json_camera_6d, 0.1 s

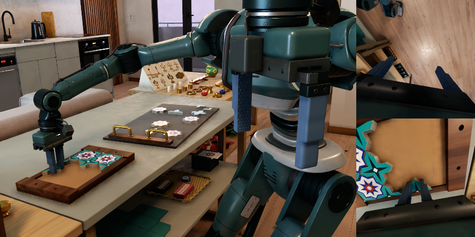R -368 147 1091, 3 96 29, -43 28 -86, 21. L 104 20 406, 3 96 29, 36 26 -89, 110. Base. Camera 479, -3 -96 -29
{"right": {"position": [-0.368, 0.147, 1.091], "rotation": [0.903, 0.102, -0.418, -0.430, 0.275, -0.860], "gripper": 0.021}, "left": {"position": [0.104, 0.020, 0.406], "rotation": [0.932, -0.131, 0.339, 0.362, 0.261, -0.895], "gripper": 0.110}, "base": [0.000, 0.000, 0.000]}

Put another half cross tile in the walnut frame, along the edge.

{"right": {"position": [-0.368, 0.147, 1.091], "rotation": [0.902, 0.094, -0.421, -0.430, 0.274, -0.860], "gripper": 0.036}, "left": {"position": [0.104, 0.020, 0.406], "rotation": [0.932, -0.131, 0.339, 0.362, 0.261, -0.895], "gripper": 0.110}, "base": [0.000, 0.000, 0.000]}
